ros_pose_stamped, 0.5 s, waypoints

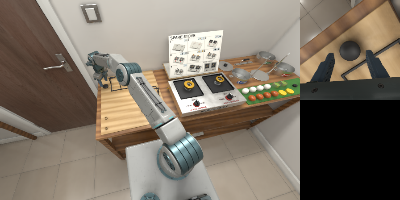R 708 333 63, 5 8 -100, 86 -51 0, 56. Base. Head -14 54. Camera -6 133 727, 57 -14 -81, -24 -97 0
pose: {position: {x: 0.7080, y: 0.3330, z: 0.0631}, orientation: {x: -0.869, y: -0.492, z: -0.043, w: 0.025}}
gripper: {position: 0.0560}
base: {forward: 0.0000, left: 0.0000, turn_left: 0.000}
head: {pan: -0.237, tilt: 0.948}

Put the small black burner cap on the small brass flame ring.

pose: {position: {x: 0.7080, y: 0.3333, z: 0.0271}, orientation: {x: -0.871, y: -0.488, z: -0.044, w: 0.024}}
base: {forward: 0.0001, left: 0.0000, turn_left: 0.001}
